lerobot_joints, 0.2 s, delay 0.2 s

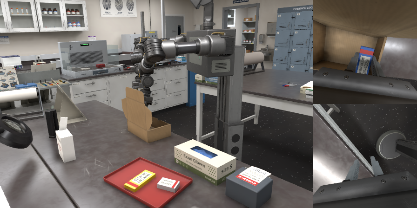R joints 92 35 -112 113 -70 -7 74, 461 -244 132, 0 0 -100, -100 -4 0, 34. L joints 91 2 -119 97 -68 -15 27, 504 71 103, 22 10 -97, 37 -93 -1, 35. Torso joints 939. Base. Camera 709 1490 582, -20 -94 -28, -98 21 -4
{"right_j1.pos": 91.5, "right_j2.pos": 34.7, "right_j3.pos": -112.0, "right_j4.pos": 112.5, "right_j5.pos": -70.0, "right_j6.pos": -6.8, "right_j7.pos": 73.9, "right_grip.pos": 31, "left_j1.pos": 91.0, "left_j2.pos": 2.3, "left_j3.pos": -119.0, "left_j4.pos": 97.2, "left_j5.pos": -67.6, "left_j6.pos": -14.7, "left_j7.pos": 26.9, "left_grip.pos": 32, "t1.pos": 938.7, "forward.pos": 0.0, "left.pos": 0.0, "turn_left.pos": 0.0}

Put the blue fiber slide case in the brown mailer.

{"right_j1.pos": 91.5, "right_j2.pos": 34.9, "right_j3.pos": -112.0, "right_j4.pos": 112.7, "right_j5.pos": -69.9, "right_j6.pos": -6.8, "right_j7.pos": 73.9, "right_grip.pos": 31, "left_j1.pos": 82.6, "left_j2.pos": 0.8, "left_j3.pos": -122.2, "left_j4.pos": 85.4, "left_j5.pos": -61.8, "left_j6.pos": -18.3, "left_j7.pos": 18.1, "left_grip.pos": 23, "t1.pos": 937.8, "forward.pos": 0.0, "left.pos": 0.0, "turn_left.pos": 0.0}
